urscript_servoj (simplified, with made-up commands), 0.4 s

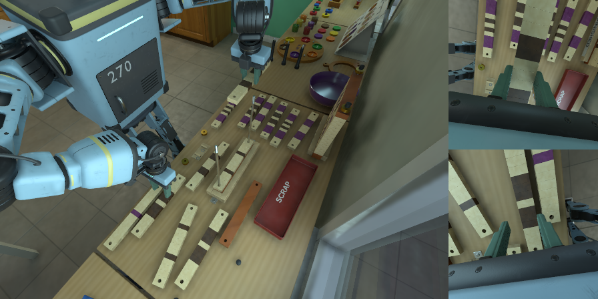R joints 106 43 -126 121 73 -72 -9, 351 -248 85, 0 -20 -98, -100 0 0, 46. L joints 112 33 -92 100 95 -103 -24, 455 183 303, -1 20 -98, 100 0 -1, 35. Torso joints 501. Base. Camera 700 -384 733, -31 49 -81, 86 51 -2
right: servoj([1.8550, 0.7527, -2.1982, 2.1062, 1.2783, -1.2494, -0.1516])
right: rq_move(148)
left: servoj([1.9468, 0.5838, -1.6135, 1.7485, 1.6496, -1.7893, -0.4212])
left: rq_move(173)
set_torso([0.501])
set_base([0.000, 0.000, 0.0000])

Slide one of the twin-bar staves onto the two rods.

right: servoj([1.8247, 0.8428, -2.1676, 2.1365, 1.2337, -1.2896, -0.1960])
left: servoj([2.0283, 0.2929, -1.6639, 1.3841, 1.7208, -1.7807, -0.5009])
left: rq_move(196)
set_base([0.000, 0.000, 0.0001])
